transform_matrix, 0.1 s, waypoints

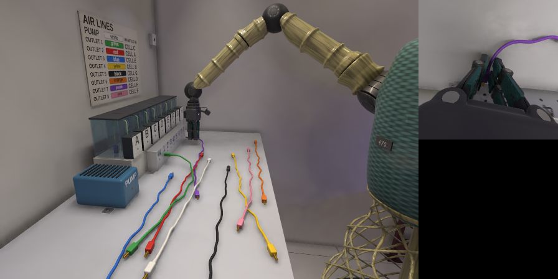R 771 -543 43, 0 0 -100, 30 95 0, 13. Base. Camera 689 629 379, 0 -96 -29, -100 0 1
matrix: -0.953 0.301 0.003 0.771 0.301 0.953 0.000 -0.543 -0.002 0.001 -1.000 0.043; gripper: 0.013
base: 0.000 0.000 0.000

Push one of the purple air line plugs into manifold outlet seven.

matrix: -0.983 0.182 0.002 0.771 0.182 0.983 0.002 -0.545 -0.002 0.002 -1.000 0.050; gripper: 0.000
base: -0.001 0.000 0.000
